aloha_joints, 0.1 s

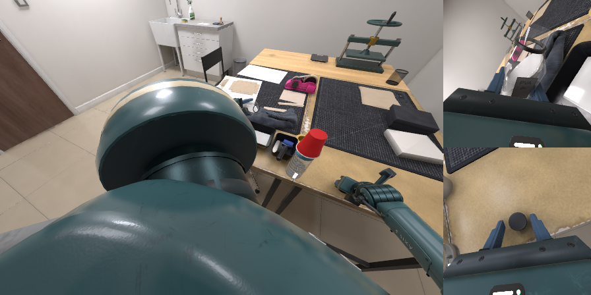R joints 69 -15 -104 39 -122 34 -139, 597 177 775, 52 38 -77, 55 -83 -4, 54. L joints -26 30 42 97 84 -14 68, 392 638 901, 93 36 -9, 6 -39 -92, 46. Torso joints 376. Camera 54 75 1302, 21 64 -74, 95 -32 0
[-0.459, 0.530, 0.742, 1.702, 1.463, -0.238, 1.189, 0.42, 1.207, -0.266, -1.810, 0.678, -2.125, 0.595, -2.420, 0.49, 0.376]

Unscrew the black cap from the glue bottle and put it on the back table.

[-0.421, 0.491, 0.740, 1.664, 1.636, -0.237, 0.832, 0.33, 1.260, -0.208, -1.808, 0.807, -2.152, 0.644, -2.348, 0.49, 0.376]
